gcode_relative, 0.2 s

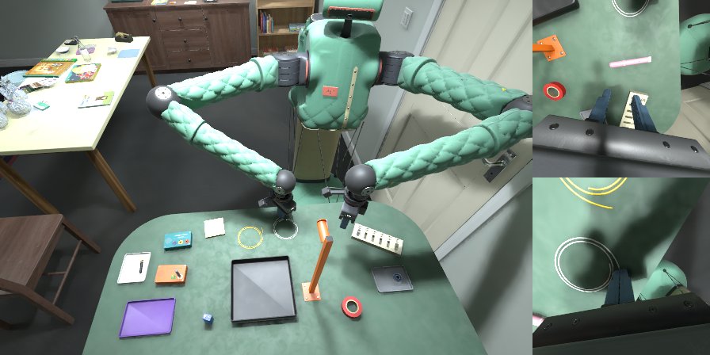R 603 -264 812, 0 0 -100, -77 -64 0, 0. L 722 -57 963, 0 0 -100, -91 42 0, 37. Camera 1202 -312 1736, -66 -1 -75, -1 100 -1

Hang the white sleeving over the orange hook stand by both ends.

G4 P0
